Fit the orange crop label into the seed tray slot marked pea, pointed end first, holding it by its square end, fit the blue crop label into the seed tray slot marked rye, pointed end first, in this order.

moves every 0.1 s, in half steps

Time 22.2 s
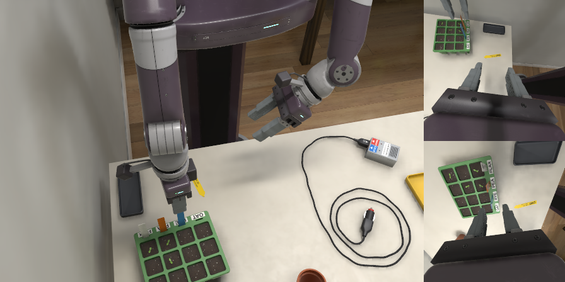C552 R477683347500600499466501594051e472570386 L520671388429570491488500599054e559569425

R495422552500500500534
R495442547
R495462534
R498480517
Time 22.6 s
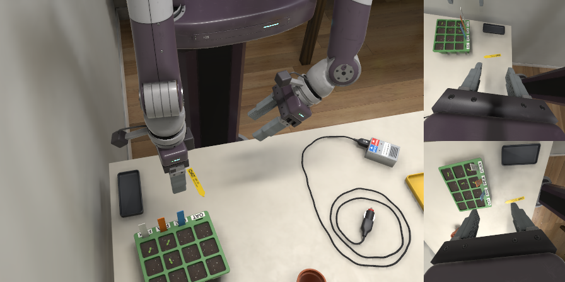C552 R476672355500600498466502594070e471557395 L520671388429570491488500599054e559569425

hold
hold
hold
R501498503
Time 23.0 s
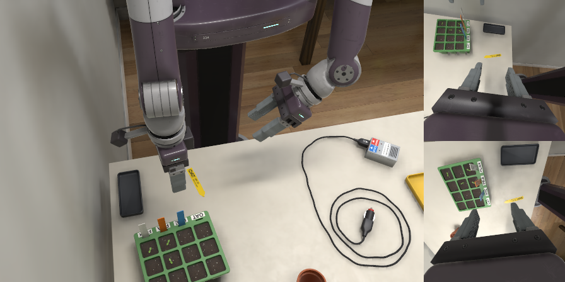C552 R476672355500600499466501594070e471557395 L520671388429570491488500599054e559569425

hold
hold
hold
hold
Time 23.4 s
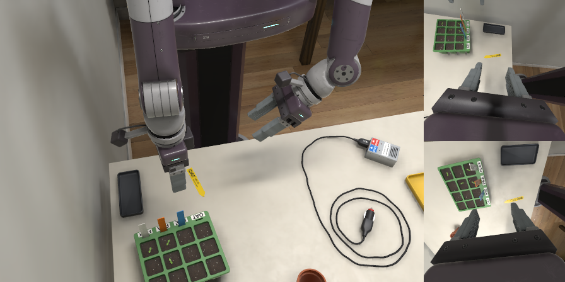C552 R476672355500600499466501594070e471557395 L520671388429570491488500599054e559569425

hold
hold
hold
hold
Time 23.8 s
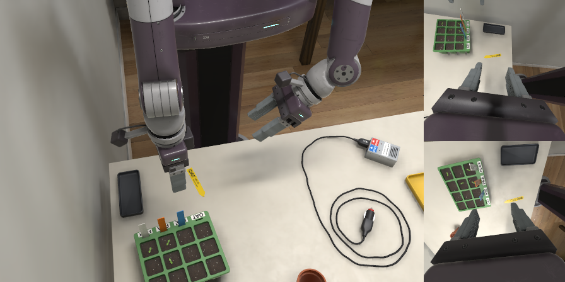C552 R476672355500600499466501594070e471557395 L520671388429570491488500599054e559569425

done
